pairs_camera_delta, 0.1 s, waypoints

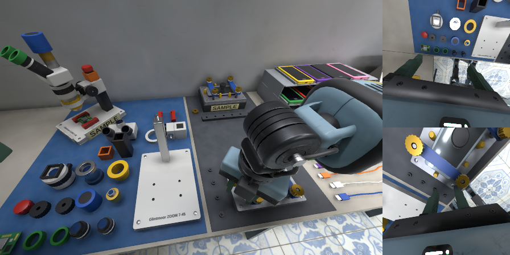R 115 156 342, 0 71 71, 84 39 -39, 36. L -305 31 177, -1 70 71, 100 -2 3, 110. Base. Camera 412, 0 -71 -71

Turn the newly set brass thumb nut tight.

R: position x=-2 y=+3 z=-3 rotation rx=+0.1 ry=-0.4 rz=-0.3 | L: position x=-1 y=+0 z=+1 rotation rx=-0.6 ry=+0.3 rz=-0.4 | base forward=+0 left=+0 turn_left=+0.0
